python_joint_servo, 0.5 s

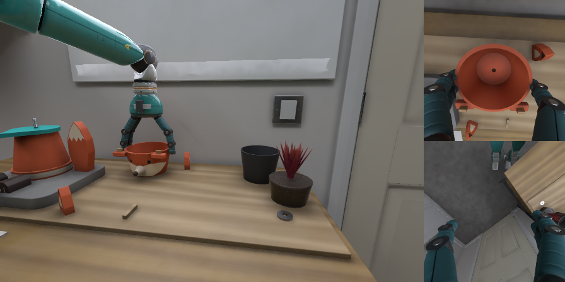R joints 127 58 -74 84 -58 111 152, 419 -135 406, 0 0 -100, 0 100 0, 126, tips 0 -75 146, 12 74 147, -12 74 147. L joints 80 95 -88 78 -73 75 -56, 422 579 82, -1 0 -100, 60 -80 -1, 119, tips 0 68 146, 12 -68 148, -12 -68 148. Torso joints 479. Base. Head 46 13. Camera 173 67 226, 68 70 -22, 72 -70 0
right.servo_j([2.217, 1.006, -1.283, 1.475, -1.016, 1.930, 2.650])
right.gripper.move(0.126)
right.move_thumb(0.000, -0.075, 0.146)
right.move_index(0.012, 0.074, 0.147)
right.move_middle(-0.012, 0.074, 0.147)
left.servo_j([1.404, 1.661, -1.529, 1.355, -1.269, 1.304, -0.973])
left.gripper.move(0.119)
left.move_thumb(0.000, 0.068, 0.146)
left.move_index(0.012, -0.068, 0.148)
left.move_middle(-0.012, -0.068, 0.148)
torso.move(0.479)
base.move(0.000, 0.000, 0.000)
head.move(0.800, 0.226)

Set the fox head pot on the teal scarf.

right.servo_j([2.216, 1.006, -1.283, 1.475, -1.016, 1.929, 2.649])
left.servo_j([1.504, 1.824, -1.433, 1.390, -1.270, 1.526, -1.037])
left.gripper.move(0.104)
left.move_thumb(0.000, 0.052, 0.150)
left.move_index(0.012, -0.057, 0.151)
left.move_middle(-0.012, -0.055, 0.151)
head.move(0.798, 0.226)
